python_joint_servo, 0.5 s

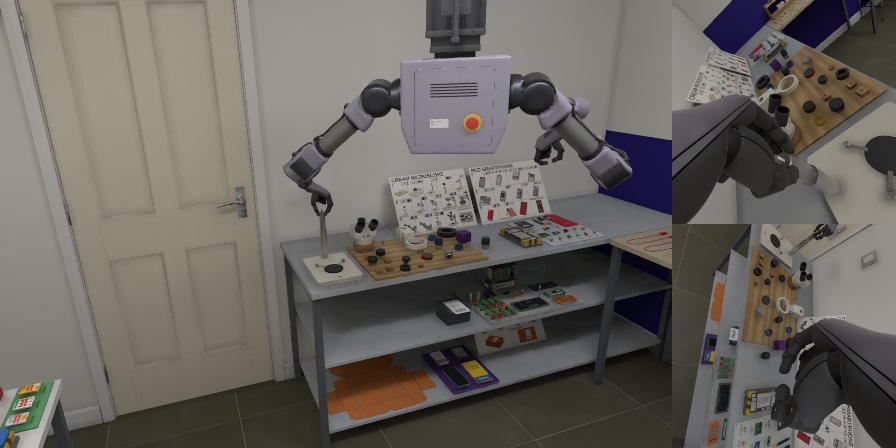R joints 11 44 126 66 -95 -60, 457 -353 1213, 34 -25 -91, 11 97 -23, 4, tips 15 33 108, 22 60 109, 5 44 74, -11 40 66, -27 38 59. L joints 7 49 72 85 -76 -80, 415 528 1008, 1 1 -100, -49 87 0, 15, tips 15 -31 124, 22 -59 125, 5 -64 125, -12 -43 56, -28 -40 51. Torso joints 762. Base. Camera -1480 -13 1639, 92 23 -33, 23 -97 -5
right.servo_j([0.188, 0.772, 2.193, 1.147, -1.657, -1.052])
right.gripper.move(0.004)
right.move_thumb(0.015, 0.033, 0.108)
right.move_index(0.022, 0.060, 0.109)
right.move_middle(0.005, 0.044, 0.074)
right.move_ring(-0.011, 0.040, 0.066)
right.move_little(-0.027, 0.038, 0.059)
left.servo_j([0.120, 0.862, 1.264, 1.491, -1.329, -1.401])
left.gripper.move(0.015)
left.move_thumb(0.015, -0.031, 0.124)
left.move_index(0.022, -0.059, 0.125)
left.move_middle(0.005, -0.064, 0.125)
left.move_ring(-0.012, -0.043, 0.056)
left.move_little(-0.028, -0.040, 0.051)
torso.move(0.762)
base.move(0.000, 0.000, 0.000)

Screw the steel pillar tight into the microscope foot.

right.servo_j([0.190, 0.772, 2.191, 1.149, -1.657, -1.052])
right.move_thumb(0.015, 0.032, 0.109)
right.move_index(0.022, 0.061, 0.109)
right.move_ring(-0.012, 0.040, 0.065)
left.servo_j([0.361, 0.757, 1.019, 1.323, -1.662, -1.786])
left.gripper.move(0.001)
left.move_thumb(0.015, -0.051, 0.117)
left.move_index(0.021, -0.049, 0.122)
left.move_middle(0.005, -0.052, 0.120)
left.move_little(-0.027, -0.040, 0.051)
